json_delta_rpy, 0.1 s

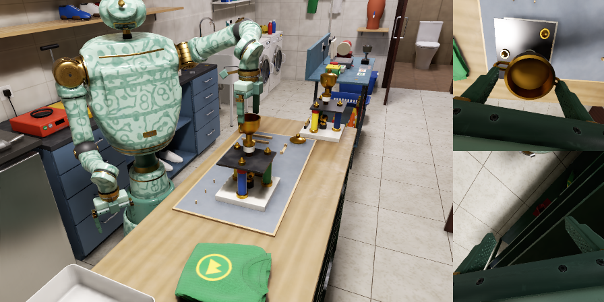R 374 -235 806, 0 0 -100, 0 100 0, 110. L 547 232 1182, 0 0 -100, -45 90 0, 90. Base. Camera 1391 -341 1581, -77 44 -46, 51 86 -3

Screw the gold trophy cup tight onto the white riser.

{"left": {"position": {"x": 0.2, "y": 0.8, "z": -0.4}, "rotation": {"roll": -0.2, "pitch": -0.2, "yaw": 10.2}}}
